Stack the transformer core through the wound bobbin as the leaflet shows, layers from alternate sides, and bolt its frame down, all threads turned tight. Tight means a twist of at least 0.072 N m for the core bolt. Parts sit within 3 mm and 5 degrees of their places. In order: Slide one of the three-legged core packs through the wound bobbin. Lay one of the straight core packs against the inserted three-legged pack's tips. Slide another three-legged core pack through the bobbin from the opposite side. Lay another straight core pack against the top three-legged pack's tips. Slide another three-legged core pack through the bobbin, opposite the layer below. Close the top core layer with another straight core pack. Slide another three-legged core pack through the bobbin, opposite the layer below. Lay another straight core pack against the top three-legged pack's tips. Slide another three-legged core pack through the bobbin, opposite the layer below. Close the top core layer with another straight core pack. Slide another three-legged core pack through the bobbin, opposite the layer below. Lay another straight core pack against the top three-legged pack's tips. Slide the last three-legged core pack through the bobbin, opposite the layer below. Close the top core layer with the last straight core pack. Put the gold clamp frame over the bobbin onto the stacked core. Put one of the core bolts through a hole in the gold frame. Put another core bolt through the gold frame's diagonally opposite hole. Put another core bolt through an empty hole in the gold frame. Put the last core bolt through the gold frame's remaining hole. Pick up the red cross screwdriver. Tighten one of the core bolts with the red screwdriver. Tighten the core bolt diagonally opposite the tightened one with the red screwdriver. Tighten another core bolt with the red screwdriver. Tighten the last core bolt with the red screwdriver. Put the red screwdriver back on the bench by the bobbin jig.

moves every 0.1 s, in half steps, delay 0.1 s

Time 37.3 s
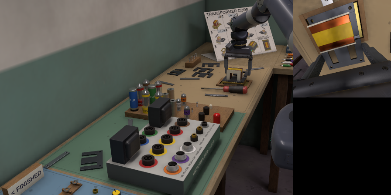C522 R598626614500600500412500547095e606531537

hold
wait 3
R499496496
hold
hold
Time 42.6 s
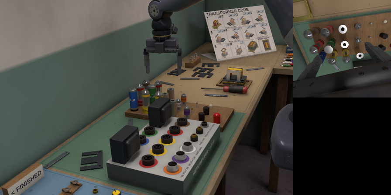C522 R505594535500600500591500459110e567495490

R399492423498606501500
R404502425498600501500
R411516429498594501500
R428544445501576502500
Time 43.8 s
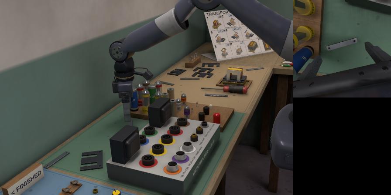C522 R474622510500600500502500400110e541518483

hold
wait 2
R505500503
hold
hold
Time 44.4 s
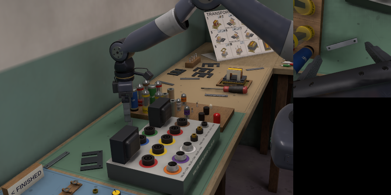C522 R474622510500600500502500400110e541518483

hold
R502508499498500501496
R502518499
R500534500500500500500
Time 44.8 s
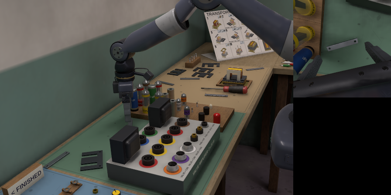C522 R474622510500600500502500400107e541518483

R500544500
R502542499
R502528501
R502516501
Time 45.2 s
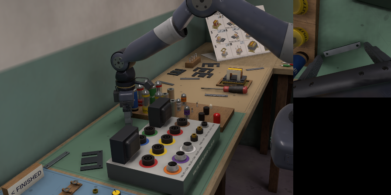C522 R474632510500600500502500400106e538524484

R500506500
R500500500
hold
hold
R502500499500500500480
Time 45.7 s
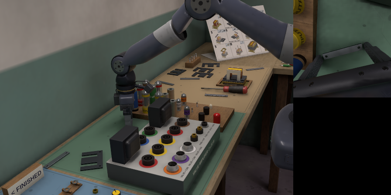C522 R474633510500600500502500400106e538524485

hold
hold
hold
hold
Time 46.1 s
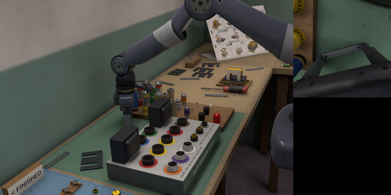C522 R474633510500600500502500400095e538525484

hold
R502486499
R502470499
R502440499
R502412501
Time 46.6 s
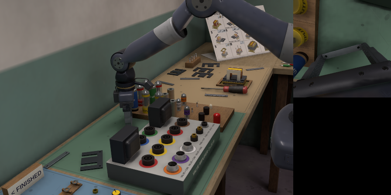C522 R474627510500600500502500400095e539521484

R507388502
R512378507500498500500
R530388518500492500500
R553412535500486500500
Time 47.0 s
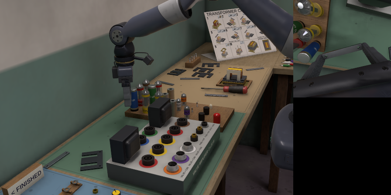C522 R475605511500600501503501400095e545511482

R579446552500480500500
R596472566500474500500
R606490574499472498500
R609500575499472498500
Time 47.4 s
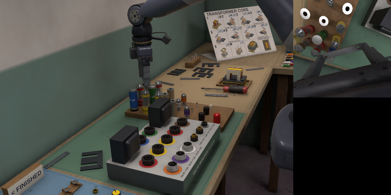C522 R495595526500600500522500402095e560498486

R609502575500470500500
R609502575502470499500
R611500575502470499500
R609500575502470499500
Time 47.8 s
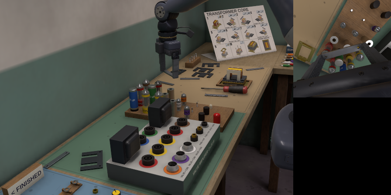C522 R516596541500600500541500409095e569494491

R608502573500472500500
R608502573500472500500
R609500575502470499500
R609500575501470498500
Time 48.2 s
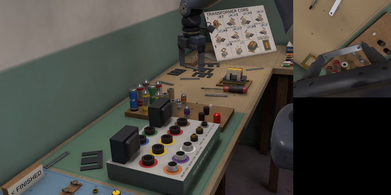C522 R539596557499600499560500420095e580493498

R609502575501470498500
R608502573502470499500
R608502573502470499500
R606506572502472499500
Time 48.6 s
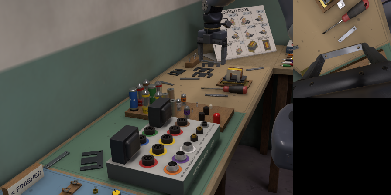C522 R562597574500600500576500435095e590494506

R600520567500474500500
R586538561500478500500
R566560548501484498500
R543576536501488498500
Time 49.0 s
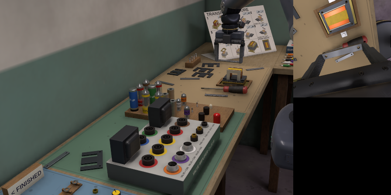C522 R584605590500600499587500451095e599503519

R525582522
R512576511
R504558505
R501536502
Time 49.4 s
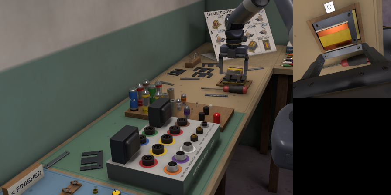C522 R587622593500600499588499453095e600512526

R500516500
hold
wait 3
R499498498
R499498496
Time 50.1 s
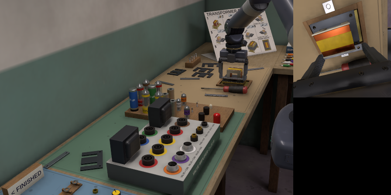C522 R587624593500600500588500453095e600514527

hold
R499498498
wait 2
R502504501
R503510503
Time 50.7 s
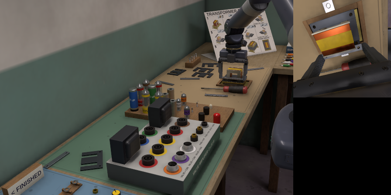C522 R587624593500600500588500453095e600514527

R503510503
R503506503
hold
R502500499
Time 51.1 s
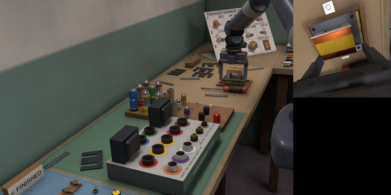C522 R587626594500600500588500453095e600516528

hold
hold
R499498498500500500515
hold
hold
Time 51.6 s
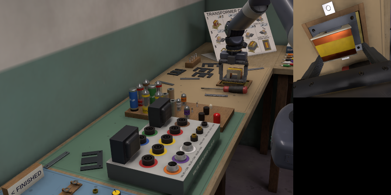C522 R587626594500600500588500453101e600516528

hold
hold
hold
R502492499
R501480498
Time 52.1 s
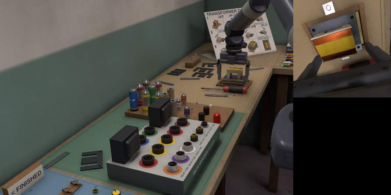C522 R587626594500600500588500453110e600516528

R499458498
R499432498
R494410493501498502500
R484398482500492500500
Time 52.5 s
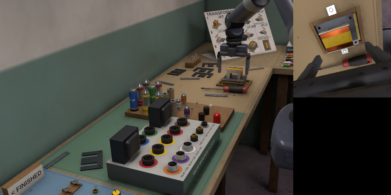C522 R587615594500600500588500453110e600511525

R466406462500484500500
R444430443500476500500
R426456429500468500500
R417480420500464500500
